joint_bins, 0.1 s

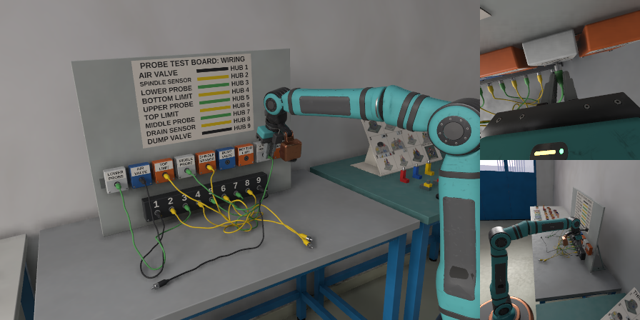R joints 7 1 91 -7 67 -161, 743 -111 194, 33 -16 -93, -42 -91 0, 13. Base. Camera 12 948 582, 61 -74 -30, -78 -62 -5

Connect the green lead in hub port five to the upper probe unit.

128 128 128 128 128 128 0 128 128 128
